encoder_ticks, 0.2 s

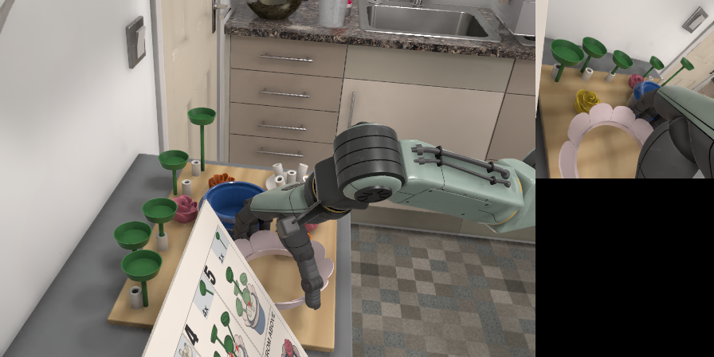R joints -43 13 99 -37 -101 67, 531 258 83, 0 0 -100, 82 -57 0, 115, tips 20 -28 139, 27 139 140, 5 139 142, -16 135 140. Torso joints 788. Camera 359 838 603, 27 -81 -52, -94 -34 5
1561,2201,3178,1628,900,2806,115,20,-28,139,27,139,140,5,139,142,-16,135,140,788

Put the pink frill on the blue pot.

1604,2192,3242,1662,925,2673,115,19,-29,138,27,137,141,5,137,142,-16,135,140,788
